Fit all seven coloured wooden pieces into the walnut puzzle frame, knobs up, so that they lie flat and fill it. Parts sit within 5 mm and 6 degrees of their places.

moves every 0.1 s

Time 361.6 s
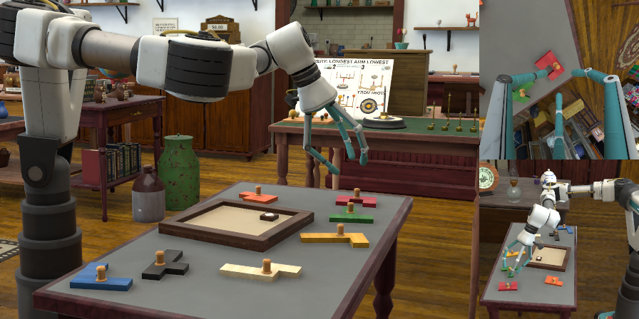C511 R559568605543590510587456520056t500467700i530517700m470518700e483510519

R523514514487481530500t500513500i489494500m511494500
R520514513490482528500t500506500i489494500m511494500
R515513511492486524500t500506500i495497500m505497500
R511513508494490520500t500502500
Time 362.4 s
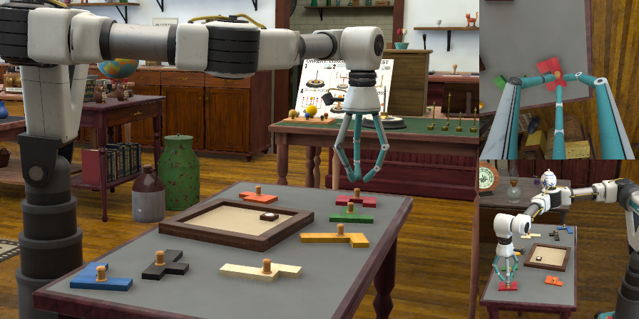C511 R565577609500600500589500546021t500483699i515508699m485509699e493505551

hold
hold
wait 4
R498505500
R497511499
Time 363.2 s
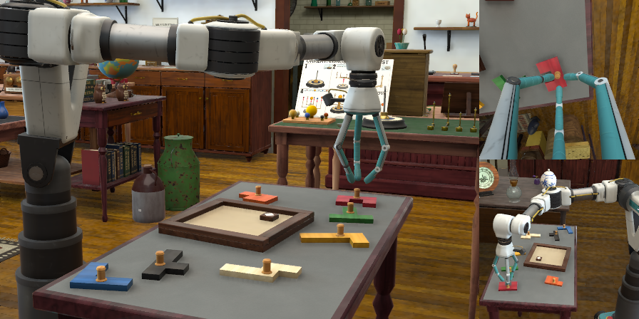C511 R565577609500600500589500546024t500482699i516509700m484509700e493505551

R496517498
R496518498
R497516499
R498511500
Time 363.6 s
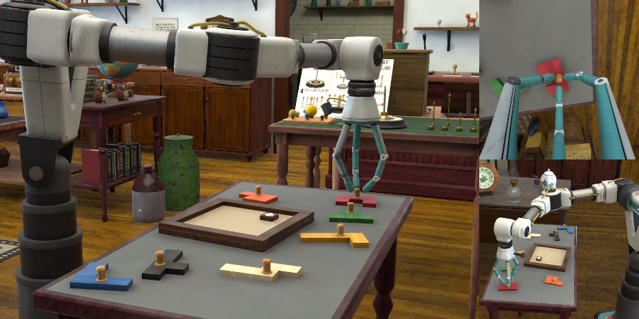C511 R564583608500600500589500546024t500482699i516509700m484509700e493508550

R499506501
hold
hold
hold
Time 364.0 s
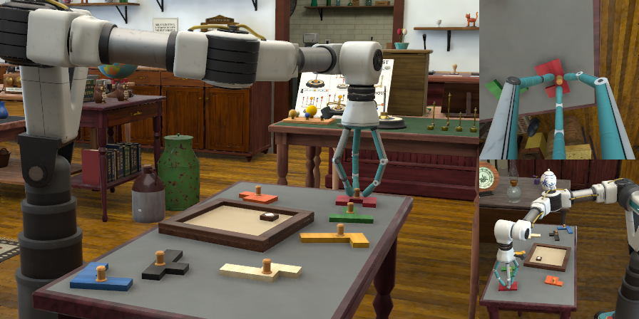C511 R564584608500600500589500546024t500482699i516509700m484509700e493509550

hold
R498499502t500505500i495497500m505497500
R498500502
Rt500505500i495497500m505497500
Rt500505500i496498500m504497500
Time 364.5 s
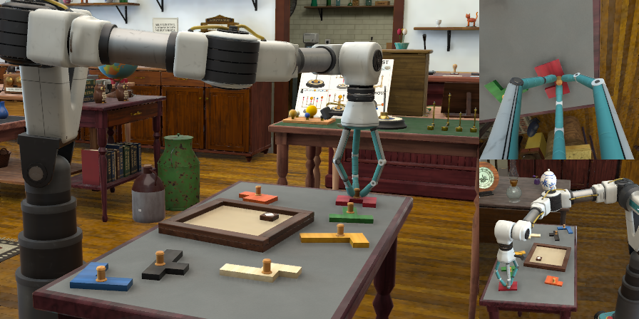C511 R564585609500600500589500546012t500487699i510506700m490506700e493509550

Rt500505499i494496498m506496498
R498498501t500502500i498499500m502499500
R496496498500503500500t500505498i493496497m507496497
R492493493500508500500t500511496i486492494m514492494e498496488
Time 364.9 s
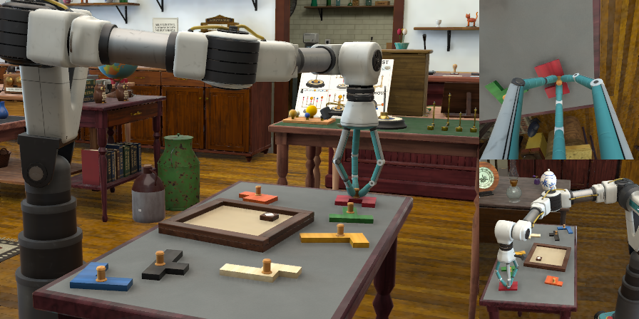C511 R564585609500600500589500546009t500489699i509505700m491505700e493509550

R485488485500516500500t500515494i480489491m520488491e496494476
R478483478500525500500t500514495i482489492m519489492
R471480470500533500500t500514495i481489491m519489491
R465480464499539500500m520489491
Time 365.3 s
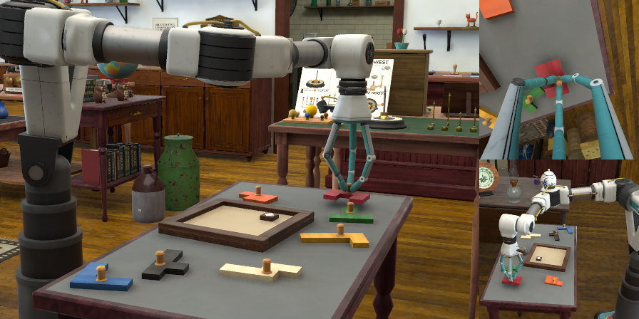C511 R558580601500600500598500521006t500491699i508505699m492505699e491507540

R462484460499543500500m519489491
R459489458499546500500e478499445
R459493458500548500500
R458496457500548500500
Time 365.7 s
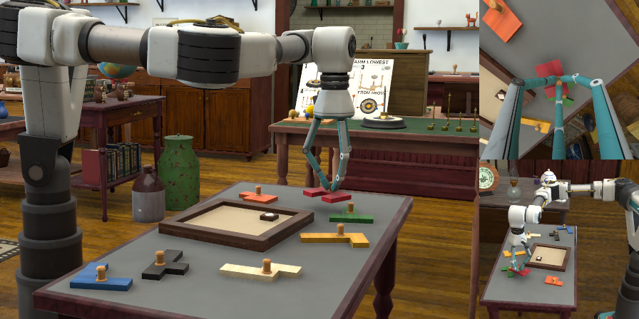C511 R546577588501600499596499473006t500491699i508505699m492505699e485507522

R458498457500548500500
R458499457499548500500
R458499458499548500500e467502454
R459498458500548500500e465499455
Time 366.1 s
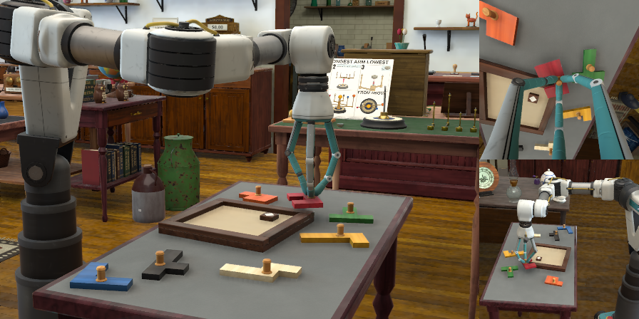C511 R535577576501600499575498434006t500491699i508505699m492505699e476508507

R460498460500546500500e464500458
R463499462500543500500e464501462
R467501468500537500500e468502469
R473503474499530500500
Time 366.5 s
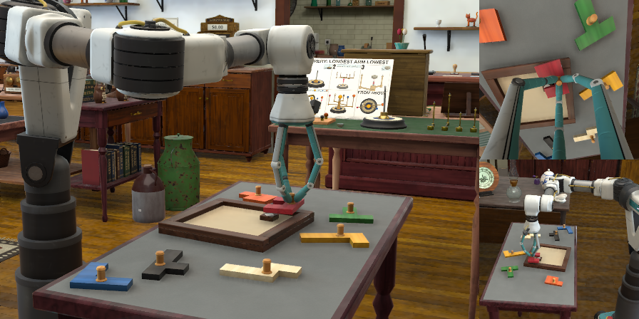C511 R523577562501600499534498406006t500491699i508505699m492505699e465508494

R481503483499521501500i480489491m520489491
R489503490
R495501496500506501500
hold
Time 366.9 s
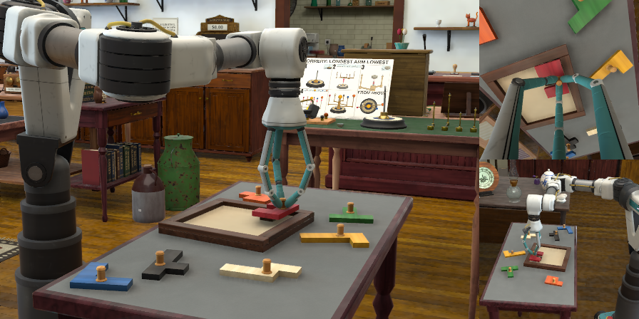C511 R519578559500600498520498402006t500491699i508505699m492505699e461509490

hold
hold
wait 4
R500500501500498500500
R500501501500496501500
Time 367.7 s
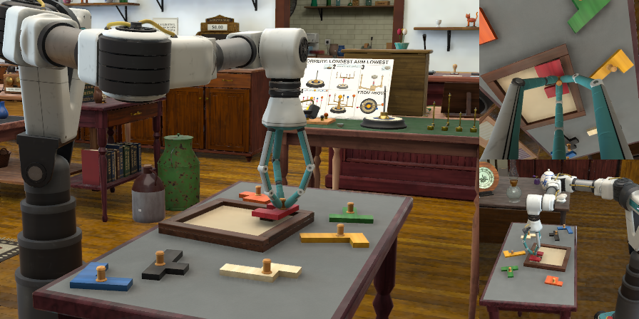C511 R519578559500600498520498402006t500491699i508505699m492505699e460509490

R500502501
R499503501
R499504501500499500500
R499504501
